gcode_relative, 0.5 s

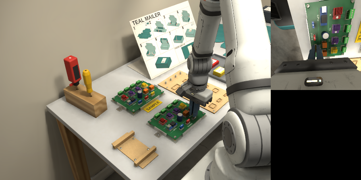R 364 -261 43, 0 0 -100, 100 0 0, 5. Base. Camera -37 409 715, 59 -55 -59, -70 -71 -4

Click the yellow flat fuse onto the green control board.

G91 G1 X-0.8 Y0.9 Z-16.5 A0.0 B0.0 C0.0 S0.0
